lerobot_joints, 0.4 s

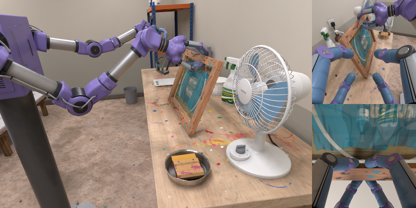R joints 40 -13 90 -3 -73 -18, 868 -206 303, 91 -15 -38, 38 67 64, 36, tips 0 -29 176, 23 -7 174, -9 27 175, -27 9 176. L joints 68 16 42 123 -126 107, 794 199 344, 13 -93 -34, -66 -33 67, 70, tips 0 45 179, 45 0 179, 0 -45 179, -45 0 179. Camera 409 -1011 485, 24 88 -40, 96 -29 -6
{"right_j1.pos": 39.5, "right_j2.pos": -13.2, "right_j3.pos": 89.8, "right_j4.pos": -2.8, "right_j5.pos": -73.4, "right_j6.pos": -17.6, "right_grip.pos": 19, "right_thumb_x.pos": 0.0, "right_thumb_y.pos": -29.2, "right_thumb_z.pos": 176.3, "right_index_x.pos": 22.9, "right_index_y.pos": -7.0, "right_index_z.pos": 173.8, "right_middle_x.pos": -8.7, "right_middle_y.pos": 26.8, "right_middle_z.pos": 175.2, "right_ring_x.pos": -27.2, "right_ring_y.pos": 8.7, "right_ring_z.pos": 175.6, "left_j1.pos": 67.7, "left_j2.pos": 15.9, "left_j3.pos": 41.5, "left_j4.pos": 123.5, "left_j5.pos": -126.0, "left_j6.pos": 107.1, "left_grip.pos": 36, "left_thumb_x.pos": 0.0, "left_thumb_y.pos": 44.7, "left_thumb_z.pos": 178.9, "left_index_x.pos": 44.6, "left_index_y.pos": 0.0, "left_index_z.pos": 178.8, "left_middle_x.pos": 0.0, "left_middle_y.pos": -44.6, "left_middle_z.pos": 178.7, "left_ring_x.pos": -44.6, "left_ring_y.pos": 0.0, "left_ring_z.pos": 178.8}

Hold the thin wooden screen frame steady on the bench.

{"right_j1.pos": 32.6, "right_j2.pos": -10.4, "right_j3.pos": 95.4, "right_j4.pos": 6.2, "right_j5.pos": -56.6, "right_j6.pos": -33.8, "right_grip.pos": 11, "right_thumb_x.pos": -4.0, "right_thumb_y.pos": -0.3, "right_thumb_z.pos": 157.4, "right_index_x.pos": -5.9, "right_index_y.pos": 20.9, "right_index_z.pos": 153.2, "right_middle_x.pos": 20.5, "right_middle_y.pos": -8.3, "right_middle_z.pos": 149.2, "right_ring_x.pos": 8.9, "right_ring_y.pos": -20.2, "right_ring_z.pos": 149.4, "left_j1.pos": 67.3, "left_j2.pos": 15.1, "left_j3.pos": 41.7, "left_j4.pos": 122.3, "left_j5.pos": -124.9, "left_j6.pos": 106.4, "left_grip.pos": 36, "left_thumb_x.pos": 0.0, "left_thumb_y.pos": 44.7, "left_thumb_z.pos": 178.9, "left_index_x.pos": 44.9, "left_index_y.pos": 0.0, "left_index_z.pos": 179.2, "left_middle_x.pos": 0.0, "left_middle_y.pos": -44.9, "left_middle_z.pos": 179.2, "left_ring_x.pos": -44.9, "left_ring_y.pos": 0.0, "left_ring_z.pos": 179.2}
